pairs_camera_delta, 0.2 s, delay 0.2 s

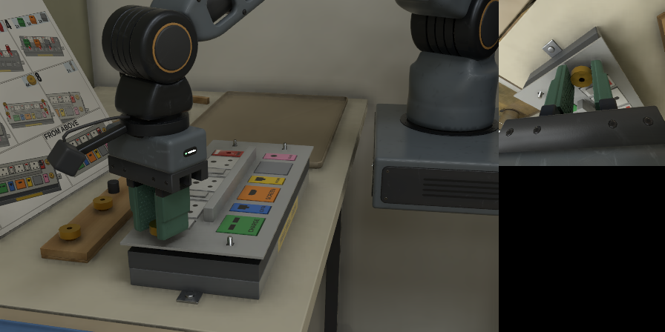R -95 57 722, 1 94 35, -78 -21 59, 25. Base. Camera 381, -1 -94 -35

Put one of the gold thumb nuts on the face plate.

position x=+0 y=+0 z=+1 rotation rx=+0.7 ry=+51.1 rz=+18.9 grip=-25 | base forward=+0 left=+0 turn_left=+0.0
